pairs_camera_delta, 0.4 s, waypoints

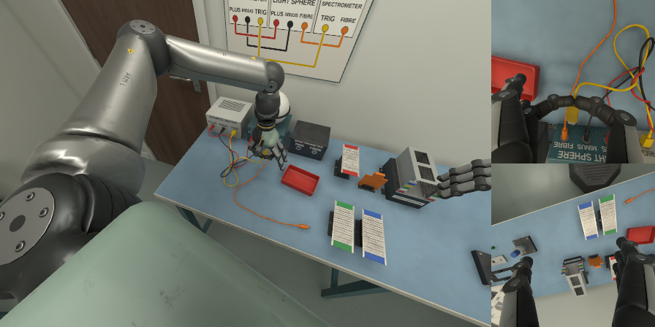R 459 72 332, 0 63 78, -84 -42 34, 126, tips 0 -75 145, 23 74 147, 0 74 147, -23 74 147. L 71 -22 703, 3 69 73, -92 -26 28, 0, tips 0 11 129, 23 -78 145, 0 -5 131, -23 -78 145. Base. Head 33 51. Camera 1475, 0 -62 -78

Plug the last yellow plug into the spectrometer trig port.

R: position x=-1 y=+0 z=+0 | L: position x=+15 y=+0 z=+0 rotation rx=+0.1 ry=+0.1 rz=-0.3 thumb thumb_x=+0 thumb_y=-8 thumb_z=-4 index index_x=+0 index_y=+0 index_z=+0 middle middle_x=+0 middle_y=+12 middle_z=-8 ring ring_x=+0 ring_y=+0 ring_z=+0
